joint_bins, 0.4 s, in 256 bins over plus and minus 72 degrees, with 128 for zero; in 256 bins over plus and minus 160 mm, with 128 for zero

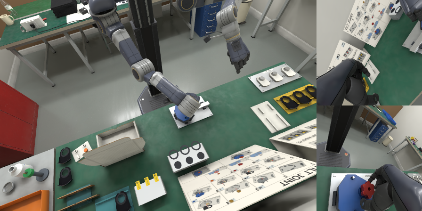R joints -17 67 -9 23 40 -109 -119, 519 29 77, 0 0 -100, -82 58 0, 29, tips 15 17 124, 15 77 126, 6 44 74, -10 40 66, -21 39 60. L joints 73 88 -87 119 54 -72 32, 469 309 208, 7 34 -94, -98 20 0, 32, tips 15 -15 124, 15 -79 125, 6 -44 74, -10 -40 66, -21 -39 60. Torso joints 581. Base. Camera 869 -183 778, -51 9 -85, 34 93 -11

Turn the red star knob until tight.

128 126 129 131 128 128 132 62 128 132 128 128 124 128 128 128 128 128 128 128 128 128 128 128 128 128 128 128 128 128 83 128 128 128 128 128 128 128 128 128 128 128 128 128 128 128 128 128 128 128
